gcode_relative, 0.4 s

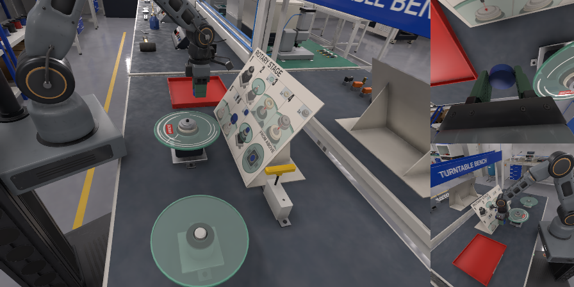R 480 -48 138, 0 -1 -100, -40 -91 1, 45. Base. Camera 51 -678 511, 50 60 -63, 80 -60 6

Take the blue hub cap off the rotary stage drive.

G91 G1 X4.5 Y4.3 Z-82.1 A0.0 B0.0 C0.0 S35.2
